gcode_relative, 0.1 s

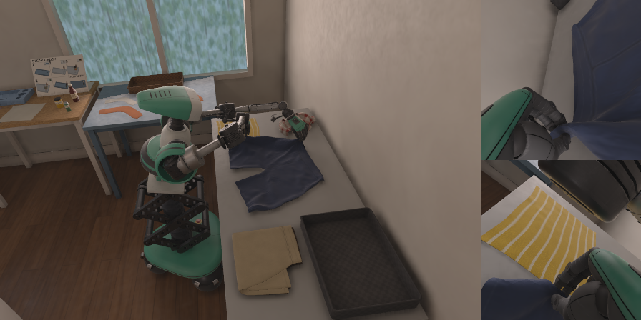R 430 218 73, 0 -1 -100, 9 100 -1, 0, tips 15 42 122, 21 57 125, 4 58 125, -13 52 122, -27 54 109. L 768 140 57, 23 2 -97, -46 88 -9, 0, tips 16 -44 122, 21 -59 125, 4 -59 125, -13 -55 121, -27 -57 110. Base. Camera 286 -1392 1173, 6 78 -62, 99 -13 -6

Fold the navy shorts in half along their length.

T1 G91 G1 X0.0 Y0.0 Z0.0 A0.0 B0.0 C0.0 S0.0
T2 G91 G1 X0.0 Y0.0 Z0.0 A0.0 B0.0 C0.0 S0.0
